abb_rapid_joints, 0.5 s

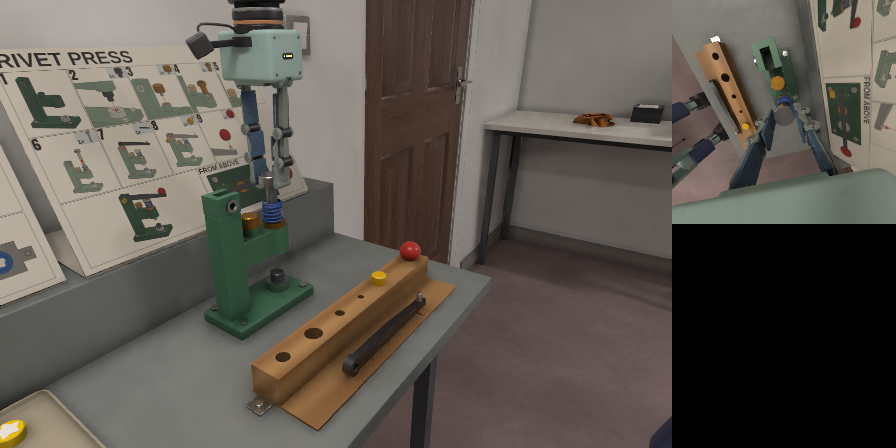R joints -34 57 -51 69 -137 -72 79, 641 89 210, 0 0 -100, 100 -6 0, 33. Torso joints 423. Base. Camera 222 540 375, 52 -77 -38, -83 -55 -1
MoveAbsJ [-34.2,57.4,-50.6,69.0,-137.0,-72.1,78.6], vmax, fine, tool0;
g_MoveTo 32.8;
Set_torso [423.3];
Set_base [0.0,0.0,0.0];

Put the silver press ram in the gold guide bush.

MoveAbsJ [-33.7,58.7,-48.4,70.4,-136.9,-68.6,78.4], vmax, fine, tool0;
g_MoveTo 22.3;
Set_base [-0.1,0.0,0.0];
